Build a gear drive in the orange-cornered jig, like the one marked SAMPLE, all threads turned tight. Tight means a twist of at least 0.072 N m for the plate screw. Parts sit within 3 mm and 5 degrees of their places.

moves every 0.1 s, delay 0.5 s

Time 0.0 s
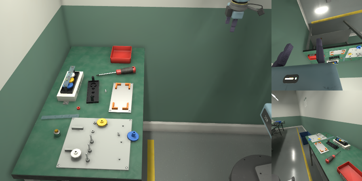C540 R606623492500600501496501400072e654542433

hold
B504500500
B516500500
B530500500
B543500500
B552500500
B555500500
B553500500
B548500499
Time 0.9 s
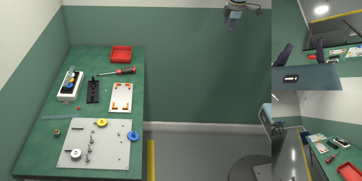C540 R602623492500600501496501400072e651542433

B537500499
B521500500
hold
hold
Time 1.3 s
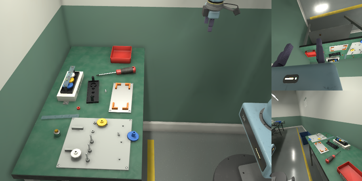C540 R579623493500600501496501400072e630542434

hold
hold
hold
R494503498500497500491
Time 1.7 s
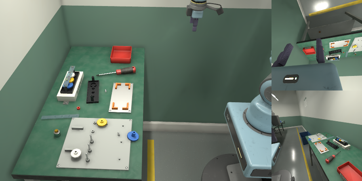C540 R565623494500600501496501400072e613542435

R485508495500493499500
R473514492500488499500
R464519489500483499500
R458523486500480499500
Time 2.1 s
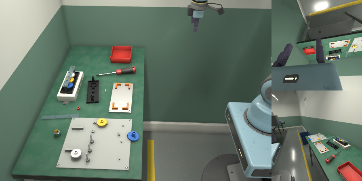C540 R566623494500600501496501400072e614542435

R455524486501479499500
R455524486501479499500
R455523486501480499500
R454524485501479499500
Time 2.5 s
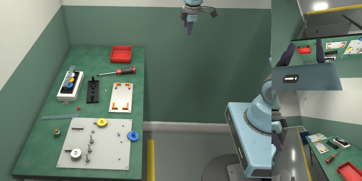C540 R555629490501600501514501401063e607544438

R454524485501479499500
R454524486501478499500
R455524486501479499500
R454525486501479499500
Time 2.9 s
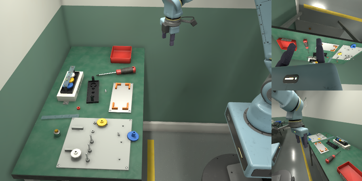C540 R538638485503600502541501409063e597548442

R454524486501479499500
R454523486502479500500
R455524486502479500500
R454524486501478500500
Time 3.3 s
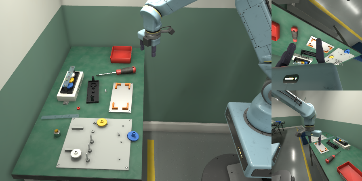C540 R518648479504600505568501427063e582557446

R454524487501479500500
R454524486502479500500
R454524486502479500500
R456523487502480501500
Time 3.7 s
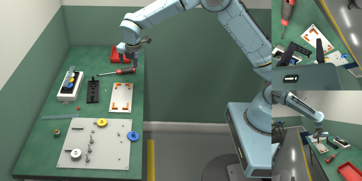C540 R497659473504600508588501452063e566569448

R460520489502482501500
R469515491501486500500
R480510494501491500500
R491504498500495501500
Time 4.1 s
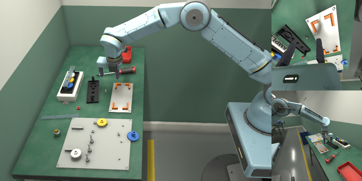C540 R474671466501599512599500487063e548591446

hold
R500500501
hold
R500501501
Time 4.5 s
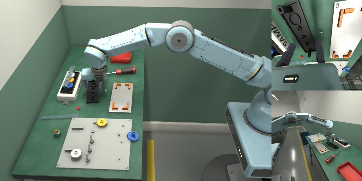C540 R461678462499599514600500508063e539607442

R499503503
R498507506501501500500
R497512508
R497516507
R498513505
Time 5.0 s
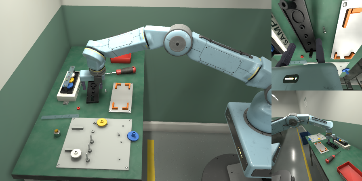C540 R460678462498599513599501510063e539608442

R499507502
hold
hold
R500500500500500501460
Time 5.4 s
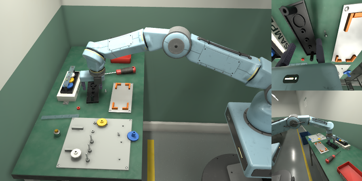C540 R459681464498599514600501509063e538611443

R500500500500500501460
R500499500500500500460
R499500500500500500490
R499500500500500500490
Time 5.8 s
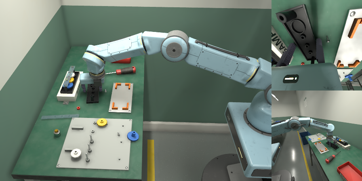C540 R459685465498599514600501509063e537614444

R500500500500500500490
hold
hold
hold
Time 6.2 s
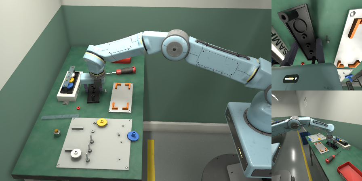C540 R459685465497599514600502509053e538614444

hold
R500495500
R502491500
R508487497
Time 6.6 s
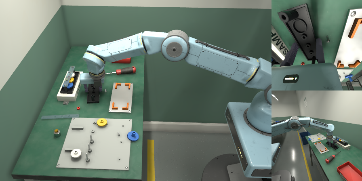C540 R459685465497599514600502509053e538614444

R517486494500502500500
R526488491500503500500
R534493489500504500500
R540497488500505499500
R544498486500505499500
R543500486500505500500
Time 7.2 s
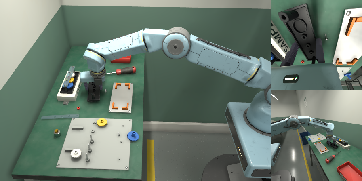C540 R460682465497599514600502509053e539610444

R537501488500504500500
R526503492499503499500
R514504495
R506503498500501500500
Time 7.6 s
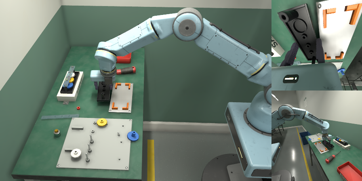C540 R474678460498599514600502503053e547591444

hold
hold
R500500500
hold
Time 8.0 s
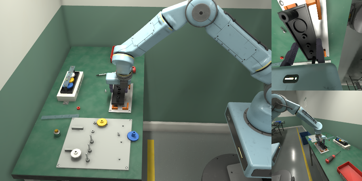C540 R490679455499599514600502497053e555579442

hold
R501501500
R501503500500501501500
R500505501
R500507500
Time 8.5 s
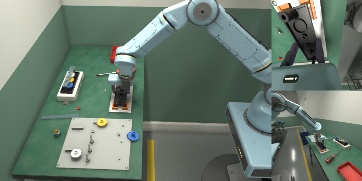C540 R492679455499599514600502496053e555578442

R501508500
R501505500
R500502500
hold
hold
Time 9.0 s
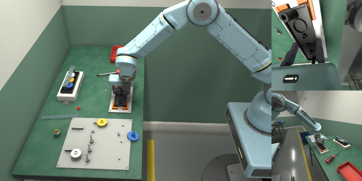C540 R492681455498599514600502495053e555579442

R500500500500500500510
R500500500500500500507
hold
hold
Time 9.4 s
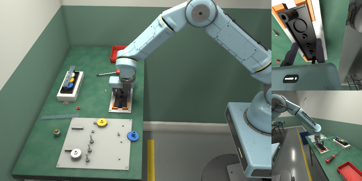C540 R492683455498599514600502496053e554580442

hold
R501499500
hold
hold
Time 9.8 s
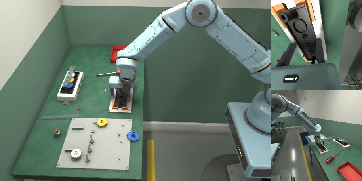C540 R492683455498599514600502496061e554580442

hold
R501494500
R499488499500499500500
R493484493502496500500
R486484486505493499473
R476489476509487500500
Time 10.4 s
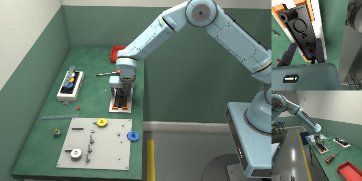C540 R492683455498599514600502495060e554579442

R468495469512482501500
R463500464513480502500
R460501462514479503500
R459501461514479504500
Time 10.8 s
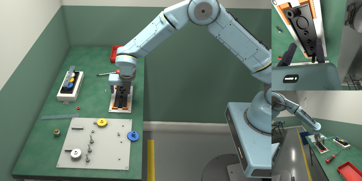C540 R490677452498599516600502500060e555577438

R460500462513479505500
R459500461513479507500
R459501460512479508500
R459500460511479509500
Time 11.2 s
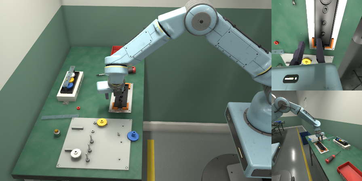C540 R478675441491595530597502522033e550581427

R459500460511478510500
R461500462510480510500
R464501465508482509500
R473501475505486507500
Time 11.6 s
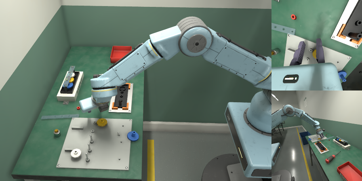C540 R458675422470585544583501555033e542592407

R483501484503491505500
R492500494502496503500
hold
hold
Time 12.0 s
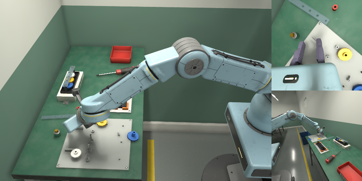C540 R442675406449574544565500576033e539600398

hold
hold
hold
R497502502499500500500
